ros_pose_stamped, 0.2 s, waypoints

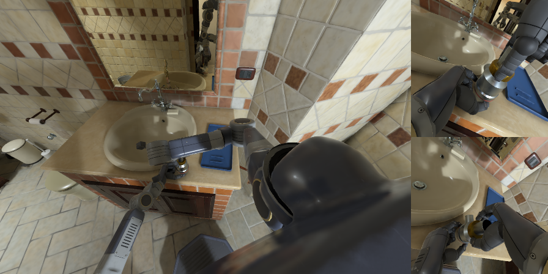R 458 -149 120, 0 0 -100, 60 -80 0, 45, tips 15 15 124, 24 75 125, 6 76 126, -10 43 56, -22 42 50. L 458 -138 28, -11 -86 -50, -99 13 0, 32, tips 15 -14 124, 15 -79 125, 6 -45 63, -10 -42 56, -22 -41 51. Base. Head -35 48. Camera 99 -46 670, 55 -38 -75, -57 -82 0
right_pose: {position: {x: 0.4576, y: -0.1486, z: 0.1203}, orientation: {x: 0.949, y: 0.315, z: -0.001, w: 0.001}}
right_gripper: {position: 0.0450}
right_thumb: {thumb_x: 0.0148, thumb_y: 0.0152, thumb_z: 0.1244}
right_index: {index_x: 0.0239, index_y: 0.0748, index_z: 0.1255}
right_middle: {middle_x: 0.0061, middle_y: 0.0757, middle_z: 0.1258}
right_ring: {ring_x: -0.0098, ring_y: 0.0434, ring_z: 0.0555}
right_little: {little_x: -0.0218, little_y: 0.0419, little_z: 0.0505}
left_pose: {position: {x: 0.4578, y: -0.1376, z: 0.0278}, orientation: {x: 0.572, y: -0.651, z: 0.329, w: 0.375}}
left_gripper: {position: 0.0325}
left_thumb: {thumb_x: 0.0151, thumb_y: -0.0144, thumb_z: 0.1244}
left_index: {index_x: 0.0152, index_y: -0.0787, index_z: 0.1254}
left_middle: {middle_x: 0.0065, middle_y: -0.0451, middle_z: 0.0630}
left_ring: {ring_x: -0.0101, ring_y: -0.0424, ring_z: 0.0561}
left_little: {little_x: -0.0216, little_y: -0.0414, little_z: 0.0510}
base: {forward: 0.0000, left: 0.0000, turn_left: 0.000}
head: {pan: -0.604, tilt: 0.840}

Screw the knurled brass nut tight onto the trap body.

right_pose: {position: {x: 0.4573, y: -0.1485, z: 0.1218}, orientation: {x: 0.946, y: 0.325, z: -0.001, w: 0.001}}
right_gripper: {position: 0.0487}
right_thumb: {thumb_x: 0.0149, thumb_y: 0.0128, thumb_z: 0.1243}
right_index: {index_x: 0.0239, index_y: 0.0773, index_z: 0.1254}
right_middle: {middle_x: 0.0061, middle_y: 0.0782, middle_z: 0.1257}
right_ring: {ring_x: -0.0100, ring_y: 0.0428, ring_z: 0.0557}
right_little: {little_x: -0.0213, little_y: 0.0415, little_z: 0.0507}
left_pose: {position: {x: 0.4577, y: -0.1375, z: 0.0280}, orientation: {x: 0.572, y: -0.650, z: 0.329, w: 0.375}}
left_gripper: {position: 0.0171}
left_thumb: {thumb_x: 0.0189, thumb_y: -0.0476, thumb_z: 0.1163}
left_index: {index_x: 0.0186, index_y: -0.0475, index_z: 0.1174}
left_ring: {ring_x: -0.0102, ring_y: -0.0426, ring_z: 0.0558}
left_little: {little_x: -0.0212, little_y: -0.0414, little_z: 0.0510}
